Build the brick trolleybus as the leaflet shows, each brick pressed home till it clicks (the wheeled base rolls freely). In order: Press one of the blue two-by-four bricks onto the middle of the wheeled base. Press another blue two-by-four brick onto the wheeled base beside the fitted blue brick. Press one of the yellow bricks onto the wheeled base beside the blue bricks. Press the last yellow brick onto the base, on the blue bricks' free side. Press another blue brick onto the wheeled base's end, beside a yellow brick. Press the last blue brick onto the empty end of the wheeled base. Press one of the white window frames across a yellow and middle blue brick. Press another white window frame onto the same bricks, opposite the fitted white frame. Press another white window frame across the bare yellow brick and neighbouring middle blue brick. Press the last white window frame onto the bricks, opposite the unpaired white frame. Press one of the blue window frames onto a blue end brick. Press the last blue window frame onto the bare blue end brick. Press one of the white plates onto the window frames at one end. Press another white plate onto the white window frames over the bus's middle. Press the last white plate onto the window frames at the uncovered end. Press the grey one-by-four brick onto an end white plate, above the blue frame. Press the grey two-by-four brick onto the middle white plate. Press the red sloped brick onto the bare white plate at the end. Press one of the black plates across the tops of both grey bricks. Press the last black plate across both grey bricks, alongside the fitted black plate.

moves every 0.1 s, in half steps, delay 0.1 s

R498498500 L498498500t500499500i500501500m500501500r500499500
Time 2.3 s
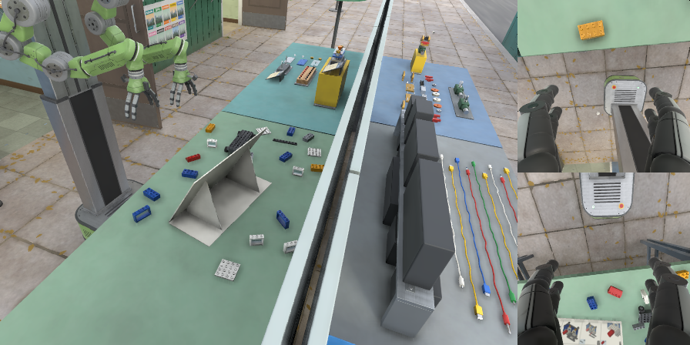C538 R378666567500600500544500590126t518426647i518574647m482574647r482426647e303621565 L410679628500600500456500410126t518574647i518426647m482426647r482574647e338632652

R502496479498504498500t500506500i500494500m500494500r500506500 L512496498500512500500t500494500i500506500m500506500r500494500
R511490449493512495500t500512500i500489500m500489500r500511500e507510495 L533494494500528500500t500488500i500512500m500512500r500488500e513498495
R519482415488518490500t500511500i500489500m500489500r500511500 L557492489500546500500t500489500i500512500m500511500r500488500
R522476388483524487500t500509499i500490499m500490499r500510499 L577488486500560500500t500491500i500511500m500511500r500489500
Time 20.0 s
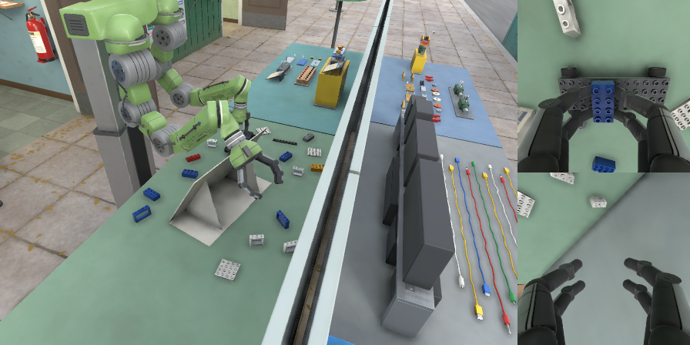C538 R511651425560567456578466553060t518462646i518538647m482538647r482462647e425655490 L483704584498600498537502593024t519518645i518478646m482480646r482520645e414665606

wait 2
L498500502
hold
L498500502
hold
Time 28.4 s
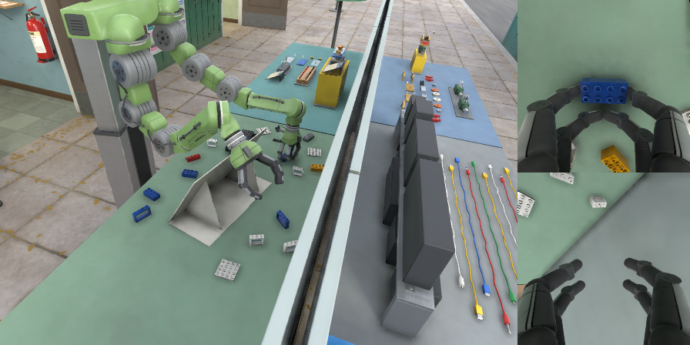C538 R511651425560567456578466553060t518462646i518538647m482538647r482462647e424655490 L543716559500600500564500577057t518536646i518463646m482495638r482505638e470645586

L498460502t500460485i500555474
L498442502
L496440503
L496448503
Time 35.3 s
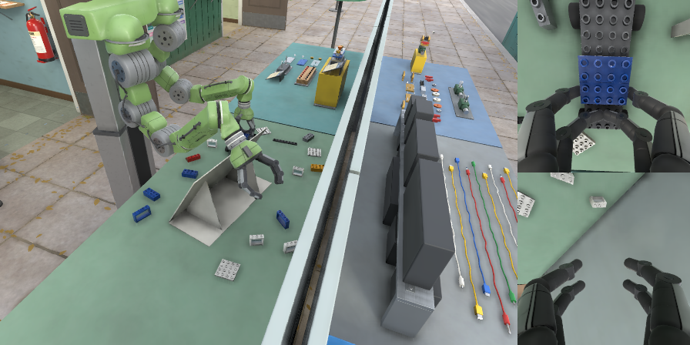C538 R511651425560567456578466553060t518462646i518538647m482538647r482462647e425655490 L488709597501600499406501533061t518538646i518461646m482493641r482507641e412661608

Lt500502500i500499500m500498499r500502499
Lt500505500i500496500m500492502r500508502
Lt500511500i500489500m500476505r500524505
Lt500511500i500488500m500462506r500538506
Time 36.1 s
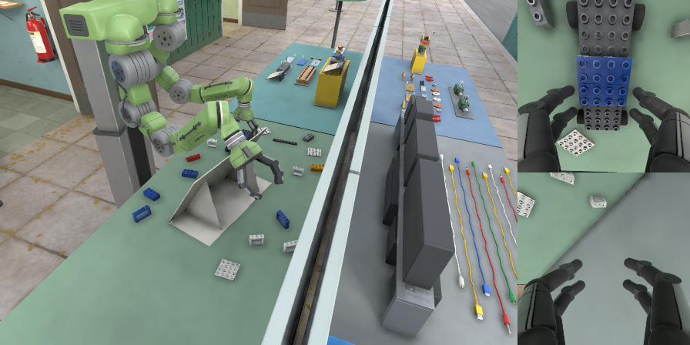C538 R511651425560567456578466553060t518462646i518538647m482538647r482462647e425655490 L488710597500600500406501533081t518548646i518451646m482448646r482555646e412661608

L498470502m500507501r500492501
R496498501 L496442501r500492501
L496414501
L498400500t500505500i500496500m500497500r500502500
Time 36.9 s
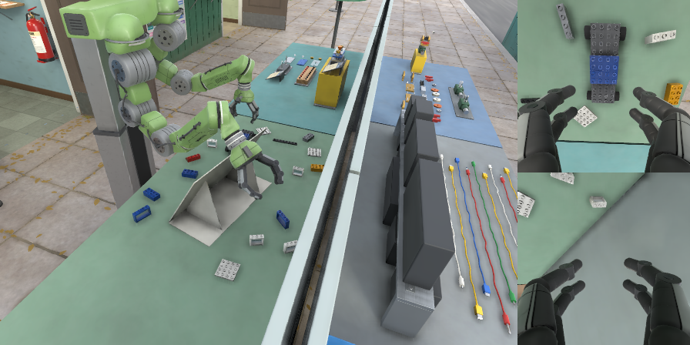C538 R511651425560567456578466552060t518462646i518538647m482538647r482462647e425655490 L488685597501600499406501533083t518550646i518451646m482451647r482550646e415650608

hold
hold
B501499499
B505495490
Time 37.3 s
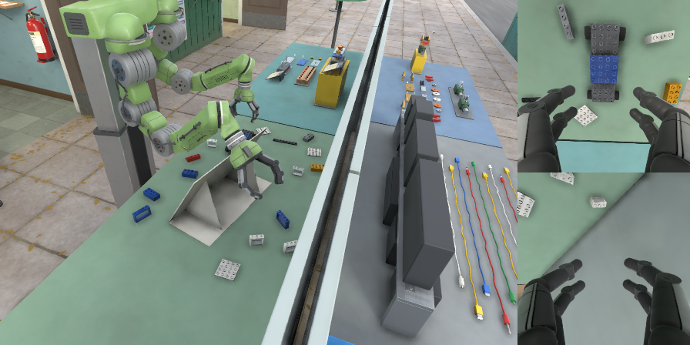C538 R511651425560567456578466553060t518462646i518538647m482538647r482462647e424655490 L488685597500600499406501533083t518550646i518451646m482451647r482550646e415649608

B512488473
B520479456
L504500491 B526473444
B528471440
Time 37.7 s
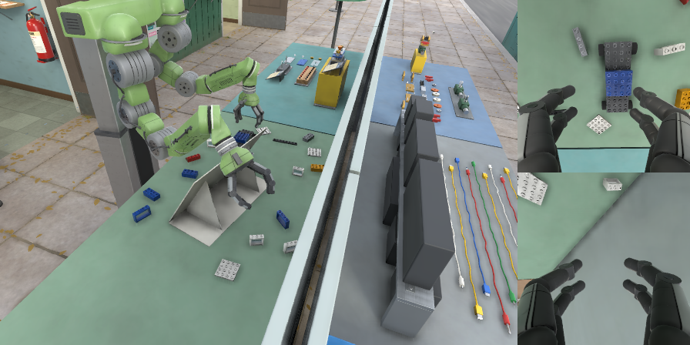C538 R503650408555566450582466545060t518462646i518538647m482538647r482462647e423655482 L495685581501600499409501541084t518550646i518451646m482451647r482550646e423649600

B527473443
B522477453
B514485469
B505495488
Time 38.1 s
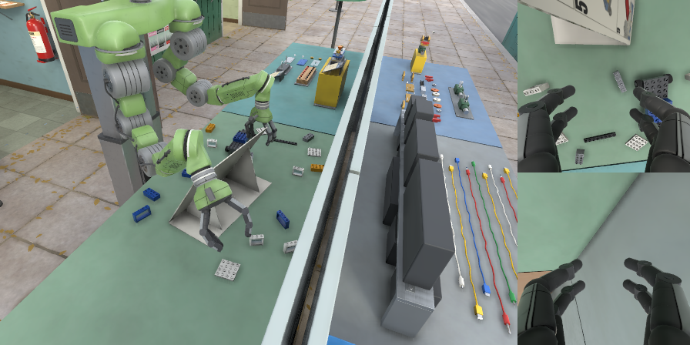C538 R488652375546567443589466531060t518462646i518538647m482538647r482462647e419655463 L508686548500600500417500555084t518550646i518451646m482451647r482550646e439648579

hold
hold
hold
hold
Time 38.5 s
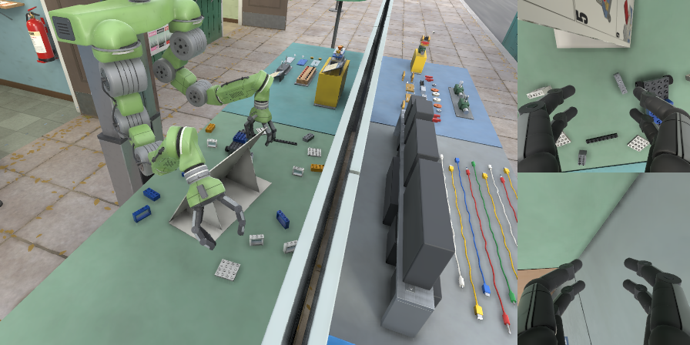C538 R485650377546566441589466531060t518462646i518538647m482538647r482462647e418655461 L507685549500600499417501556084t518550646i518451646m482451647r482550646e440649577

hold
hold
hold
hold
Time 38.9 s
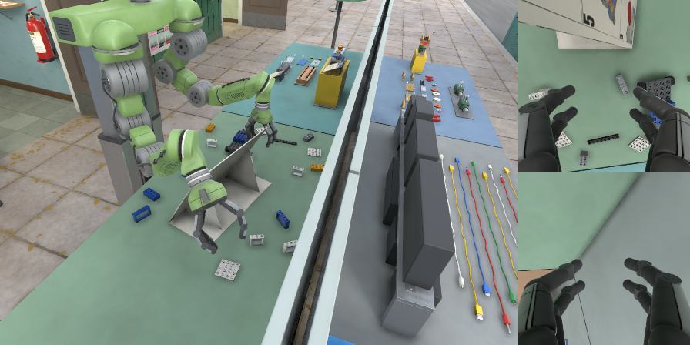C538 R486652375546567442589466531060t518462646i518538647m482538647r482462647e419655461 L507685547500600499417500556084t518550646i518451646m482451647r482550646e440649577

hold
L525504512500494500500
L554510514500488500500
L583516511500482500500
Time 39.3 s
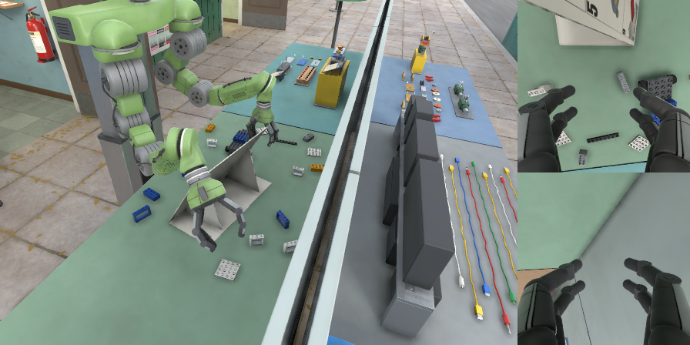C538 R485651376546567442589466531060t518462646i518538647m482538647r482462647e419655461 L511686549500600499416500554084t518550646i518451646m482451647r482550646e442649576

L603518505500480500500
L612518501500478498500
L614518499500478498500
L612516499500478498500
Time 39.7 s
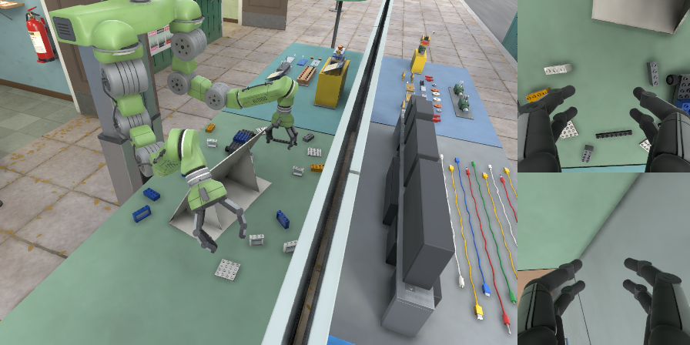C538 R486651376546567442589466531060t518462646i518538647m482538647r482462647e419655461 L533690550499600500408499540084t518550646i518451646m482451647r482550646e460649572

L612516499499476496500
L612518499501476496500
L612520499501478496500
L604522499499480496500
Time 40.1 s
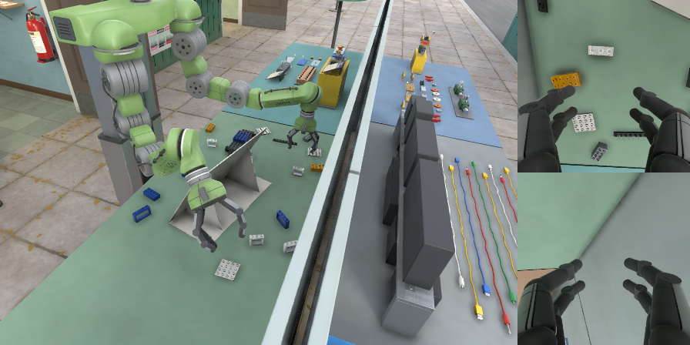C538 R486651376546567442589466531060t518462646i518538647m482538647r482462647e419655461 L557695549498600500403498524084t518550646i518451646m482451647r482550646e481644568

L588528502499482496500
L560530503499488496500
L533530502499494496500
L512520500
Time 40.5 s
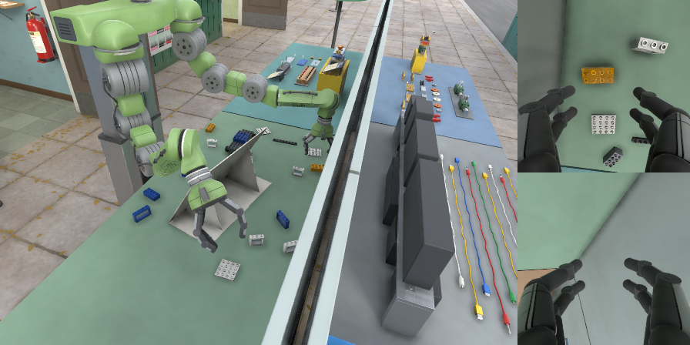C538 R486651376546567442589466531060t518462646i518538647m482538647r482462647e418655461 L575702549498600500401498513084t518550646i518451646m482451647r482550646e500635566

L502506500501498496500
hold
L498498500500500498500
L498504500t500497500i500501500m500501500r500499500
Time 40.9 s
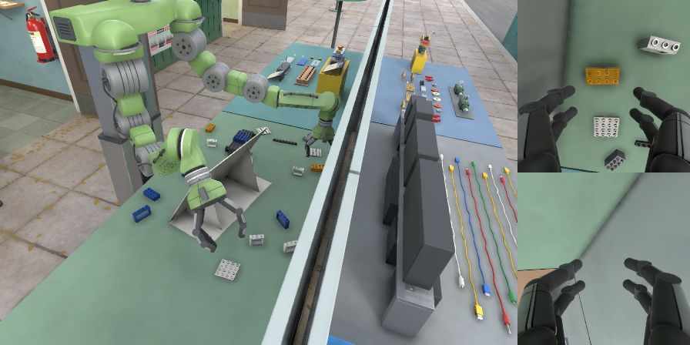C538 R486651376546567442589466531060t518462646i518538647m482538647r482462647e418655461 L575703549500600500401500512084t518550646i518451646m482451647r482550646e500635566

L498526490498496500500t500498500r500498500
L499546482500494500500t500496500i500503500m500503500r500497500
L499550486500496498500t500496500i500506500m500505500r500494500
L497546496t500489500i500517499m500517499r500484499
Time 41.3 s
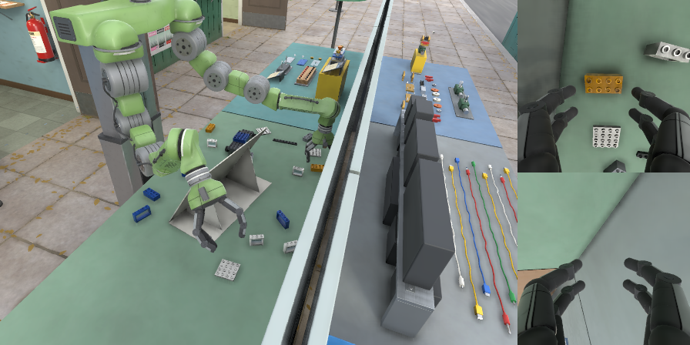C538 R486651376546567442589466531060t518462646i518538647m482538647r482462647e418655461 L576710546500600500400500509079t518547646i518452646m482452647r482548646e501635564

L496532501t500501500i500503500m500503500r500497500
L498516502t500503500i500496500m500497500r500504500
L498506502
hold
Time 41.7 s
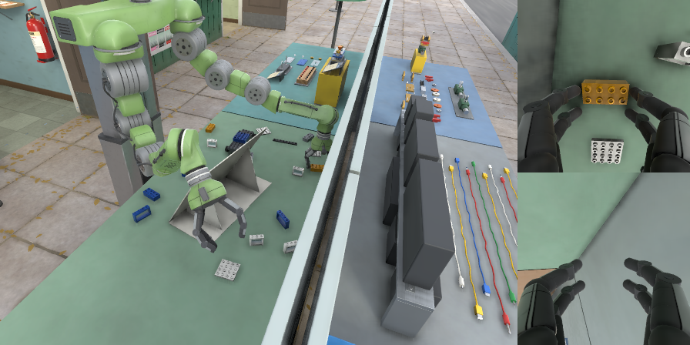C538 R486651376546567442589466531060t518462646i518538647m482538647r482462647e418655461 L576716546500600500400500509073t518545646i518457646m482457647r482543646e502637564

L496498501m500498500
Lt500497500i500503500m500503500r500497500
Lt500491500i500509500m500509500r500491500
Lt500487500i500512500m500512500r500488500
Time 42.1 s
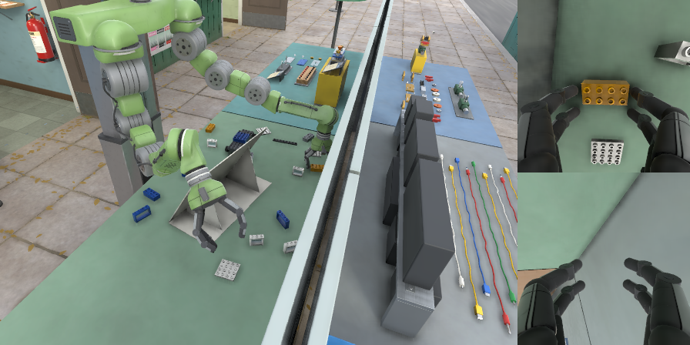C538 R486651376546567442589466531060t518462646i518538647m482538647r482462647e418655461 L576716546500600499400500509072t518544646i518456646m482456646r482544646e502637564

Lt500488500i500512500m500512500r500488500
Lt500500501i500500501m500512500r500488500
Lt500502500m500511500r500488500
Lt500492498i500511498m500508498r500492498
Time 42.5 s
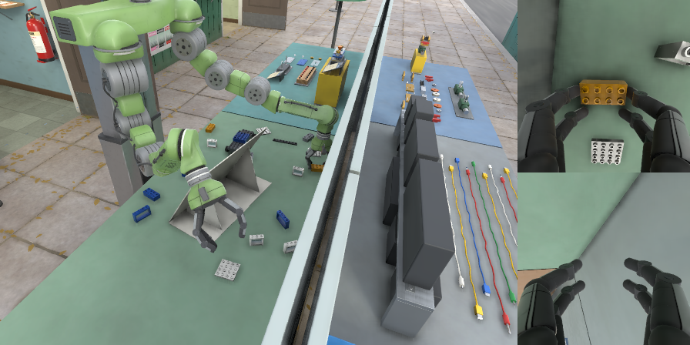C538 R486651376546567442589466531060t518462646i518538647m482538647r482462647e418655461 L576716546501600499400501509062t518538647i518460647m482472647r482528646e502637564

Lt500477494i500532491m500524491r500477491
Lt500465488i500548481m500537481r500464481
Lt500463487i500551478m500534481r500466482
Lt500459485i500554476m500522488r500478489
